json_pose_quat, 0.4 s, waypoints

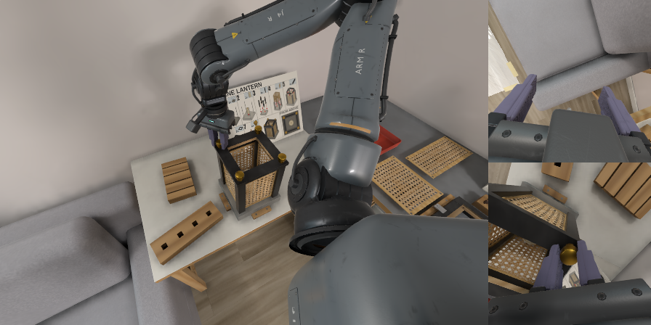R 274 -506 265, 0 0 -100, 95 -32 0, 24. L 638 95 165, 25 -7 -96, 0 -100 7, 94. Base. Head -86 52. Camera 165 -75 717, 4 -62 -79, -100 -7 0
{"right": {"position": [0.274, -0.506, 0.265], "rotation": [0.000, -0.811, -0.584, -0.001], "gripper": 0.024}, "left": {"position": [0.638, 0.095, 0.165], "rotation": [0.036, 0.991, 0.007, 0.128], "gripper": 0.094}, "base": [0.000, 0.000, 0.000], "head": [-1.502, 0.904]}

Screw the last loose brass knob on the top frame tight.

{"right": {"rotation": [0.000, -0.977, -0.212, 0.000], "gripper": 0.000}, "left": {"rotation": [0.037, 0.991, 0.006, 0.127]}, "head": [-1.500, 0.904]}
